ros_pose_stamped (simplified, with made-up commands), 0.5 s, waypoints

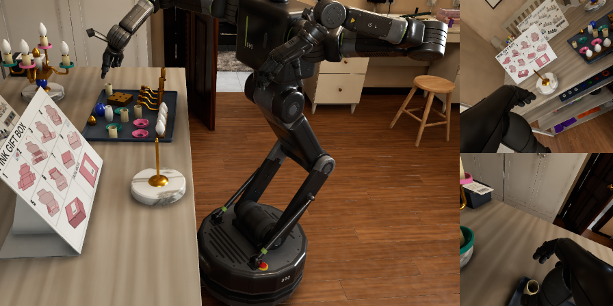R 473 -488 964, 31 -15 -94, -43 -90 0, 64, tips 15 7 124, 23 86 126, 6 87 125, -10 40 66, -22 39 60. L 236 340 1184, 1 0 -100, -94 34 -1, 96, tips 15 12 123, 21 -106 124, 4 -106 125, -13 -107 122, -28 -104 102. Base. Camera 989 1215 1652, -48 -70 -52, -84 54 5
right_pose: {position: {x: 0.4728, y: -0.4881, z: 0.9636}, orientation: {x: 0.961, y: -0.215, z: 0.169, w: 0.039}}
right_gripper: {position: 0.0639}
right_thumb: {thumb_x: 0.0150, thumb_y: 0.0074, thumb_z: 0.1244}
right_index: {index_x: 0.0234, index_y: 0.0861, index_z: 0.1255}
right_middle: {middle_x: 0.0060, middle_y: 0.0866, middle_z: 0.1253}
right_ring: {ring_x: -0.0101, ring_y: 0.0404, ring_z: 0.0661}
right_little: {little_x: -0.0215, little_y: 0.0394, little_z: 0.0598}
left_pose: {position: {x: 0.2357, y: 0.3402, z: 1.1843}, orientation: {x: -0.577, y: 0.817, z: -0.002, w: 0.002}}
left_gripper: {position: 0.0960}
left_thumb: {thumb_x: 0.0150, thumb_y: 0.0120, thumb_z: 0.1231}
left_index: {index_x: 0.0211, index_y: -0.1056, index_z: 0.1242}
left_middle: {middle_x: 0.0040, middle_y: -0.1062, middle_z: 0.1253}
left_ring: {ring_x: -0.0126, ring_y: -0.1069, ring_z: 0.1215}
left_little: {little_x: -0.0282, little_y: -0.1044, little_z: 0.1022}
base: {forward: 0.0000, left: 0.0000, turn_left: 0.000}

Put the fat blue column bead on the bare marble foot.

right_pose: {position: {x: 0.4718, y: -0.4898, z: 0.9636}, orientation: {x: 0.960, y: -0.220, z: 0.170, w: 0.036}}
right_gripper: {position: 0.0641}
right_thumb: {thumb_x: 0.0151, thumb_y: 0.0070, thumb_z: 0.1243}
right_index: {index_x: 0.0234, index_y: 0.0863, index_z: 0.1255}
right_middle: {middle_x: 0.0060, middle_y: 0.0867, middle_z: 0.1253}
right_ring: {ring_x: -0.0102, ring_y: 0.0407, ring_z: 0.0662}
right_little: {little_x: -0.0215, little_y: 0.0396, little_z: 0.0599}
left_pose: {position: {x: 0.2335, y: 0.3368, z: 1.1863}, orientation: {x: -0.577, y: 0.817, z: -0.002, w: 0.002}}
base: {forward: 0.0170, left: 0.0366, turn_left: 0.000}
